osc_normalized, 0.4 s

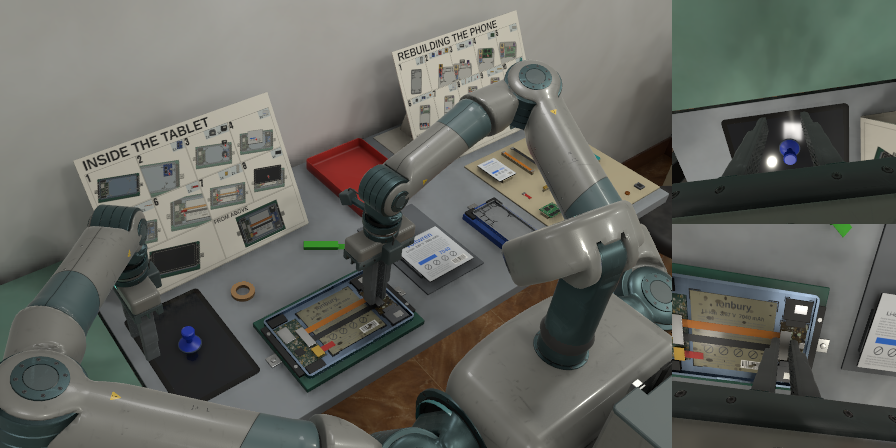R 461 -45 38, 0 0 -100, 0 -100 0, 15. L 582 373 69, -1 0 -100, 100 0 -1, 50. Camera -208 574 1022, 59 -46 -66, -59 -81 3

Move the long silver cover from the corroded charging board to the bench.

[-0.289, -0.367, 0.032, 0.000, 0.000, 0.000, 0.99, 0.001, -0.001, 0.000, 0.000, 0.000, 0.000, 0.21]
